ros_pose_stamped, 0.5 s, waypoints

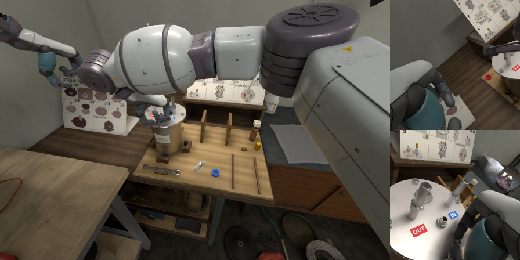R 650 244 226, 1 0 -100, 53 -85 0, 6, tips 25 38 133, 27 74 136, 9 56 87. L 630 511 372, 0 1 -100, -98 20 0, 11, tips 24 -36 133, 26 -80 135, 9 -54 93. Base. Head 11 40. Camera 228 16 577, 76 14 -64, 19 -98 0
right_pose: {position: {x: 0.6501, y: 0.2441, z: 0.2265}, orientation: {x: 0.961, y: 0.275, z: 0.003, w: 0.001}}
right_gripper: {position: 0.0060}
right_thumb: {thumb_x: 0.0255, thumb_y: 0.0384, thumb_z: 0.1334}
right_index: {index_x: 0.0269, index_y: 0.0737, index_z: 0.1356}
right_middle: {middle_x: 0.0088, middle_y: 0.0560, middle_z: 0.0871}
left_pose: {position: {x: 0.6299, y: 0.5105, z: 0.3716}, orientation: {x: -0.633, y: 0.774, z: 0.002, w: 0.002}}
left_gripper: {position: 0.0109}
left_thumb: {thumb_x: 0.0242, thumb_y: -0.0359, thumb_z: 0.1331}
left_index: {index_x: 0.0259, index_y: -0.0800, index_z: 0.1352}
left_middle: {middle_x: 0.0089, middle_y: -0.0544, middle_z: 0.0928}
base: {forward: 0.0000, left: 0.0000, turn_left: 0.000}
head: {pan: 0.189, tilt: 0.694}

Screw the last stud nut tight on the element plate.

right_pose: {position: {x: 0.6498, y: 0.2441, z: 0.2268}, orientation: {x: 0.961, y: 0.275, z: 0.003, w: 0.001}}
right_gripper: {position: 0.0000}
right_thumb: {thumb_x: 0.0141, thumb_y: 0.0456, thumb_z: 0.1329}
right_index: {index_x: 0.0378, index_y: 0.0667, index_z: 0.1343}
right_middle: {middle_x: 0.0088, middle_y: 0.0560, middle_z: 0.0863}
left_pose: {position: {x: 0.6299, y: 0.5104, z: 0.3720}, orientation: {x: -0.633, y: 0.774, z: 0.002, w: 0.002}}
left_gripper: {position: 0.0106}
left_thumb: {thumb_x: 0.0241, thumb_y: -0.0361, thumb_z: 0.1330}
left_index: {index_x: 0.0258, index_y: -0.0797, index_z: 0.1350}
left_middle: {middle_x: 0.0089, middle_y: -0.0544, middle_z: 0.0929}
